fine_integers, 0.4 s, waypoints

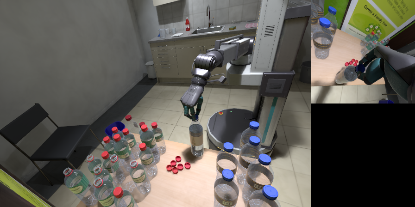R 211 773 976, -1 0 -100, 39 92 -1, 21, tips 14 29 122, 25 65 123, 6 65 122, -8 28 66, -17 31 57. Camera 60 1276 1409, 47 -70 -54, -88 -44 -20
21074,77303,97602,-6291,-30658,42,2128,1423,2869,12171,2452,6466,12319,643,6529,12209,-801,2841,6570,-1689,3099,5694

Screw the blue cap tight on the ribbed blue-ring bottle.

21131,77238,97074,-18050,-25738,91,607,1994,6185,10667,2091,4602,11723,530,5022,11633,-801,2841,6270,-1655,3136,5725
